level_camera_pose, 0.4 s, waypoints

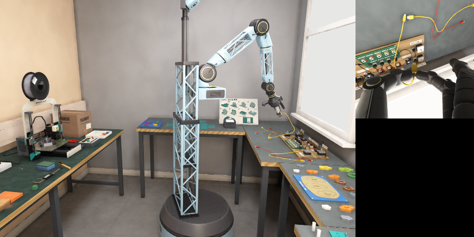R 864 399 2009, 52 84 18, 28 -36 89, 6, tips 0 -17 160, 30 94 176, 0 12 161, -30 94 176. Base. Camera 635, 0 21 98, 100 0 0
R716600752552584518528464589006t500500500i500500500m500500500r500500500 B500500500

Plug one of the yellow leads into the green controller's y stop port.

R725618736561579503516484598000t500520486m500470478r500501500
